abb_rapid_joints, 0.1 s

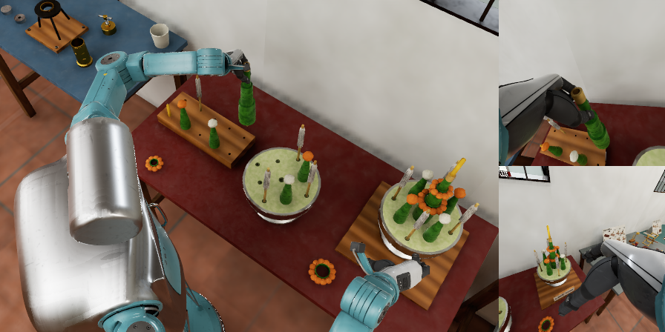R joints 75 50 -44 98 -114 76 -113, 573 -236 552, 17 55 -82, 96 -29 0, 96, tips 15 -12 123, 21 106 124, 4 106 125. L joints 35 67 -23 114 36 -92 101, 490 460 414, 37 -14 -92, -36 -93 0, 3, tips 20 -34 124, 21 -64 127, 5 -40 64. Torso joints 438. Camera 165 -466 1533, 18 48 -86, 94 -33 1
T_ROB_R: MoveAbsJ [74.8,50.0,-43.8,98.3,-114.0,76.3,-112.7], vmax, fine, tool0;
T_ROB_R: g_MoveTo 96.0;
T_ROB_R: Set_thumb [15.1,-12.0,123.1];
T_ROB_R: Set_index [21.2,105.6,124.3];
T_ROB_R: Set_middle [4.0,106.3,125.3];
T_ROB_L: MoveAbsJ [35.2,67.4,-22.7,113.9,36.0,-92.4,101.5], vmax, fine, tool0;
T_ROB_L: g_MoveTo 2.7;
T_ROB_L: Set_thumb [19.7,-34.2,124.3];
T_ROB_L: Set_index [21.4,-64.0,126.5];
T_ROB_L: Set_middle [5.2,-39.9,64.4];
Set_torso [438.3];

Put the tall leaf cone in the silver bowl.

T_ROB_R: Set_thumb [15.0,-12.0,123.1];
T_ROB_L: MoveAbsJ [38.9,63.2,-24.8,117.5,36.8,-93.2,96.3], vmax, fine, tool0;
T_ROB_L: g_MoveTo 0.0;
T_ROB_L: Set_thumb [21.4,-47.2,120.1];
T_ROB_L: Set_index [20.7,-53.1,123.4];
T_ROB_L: Set_middle [5.2,-39.9,64.3];
